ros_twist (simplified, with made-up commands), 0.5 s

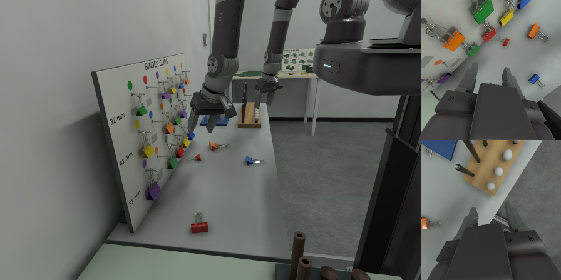R 282 -454 133, 16 -19 -97, -76 -65 0, 63. L 484 -4 172, 39 -26 -88, -77 -62 -15, 57. Base. Camera 310 678 425, 19 -90 -39, -98 -19 -5

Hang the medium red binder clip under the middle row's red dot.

right_twist: {linear: {x: 0.001, y: 0.000, z: 0.000}, angular: {x: 0.00, y: 0.00, z: 0.00}}
right_gripper: {position: 0.063}
left_twist: {linear: {x: -0.039, y: 0.264, z: -0.117}, angular: {x: 0.62, y: 0.46, z: -0.35}}
left_gripper: {position: 0.057}
cmd_vel: {linear: {x: 0.000, y: 0.000}, angular: {z: 0.000}}
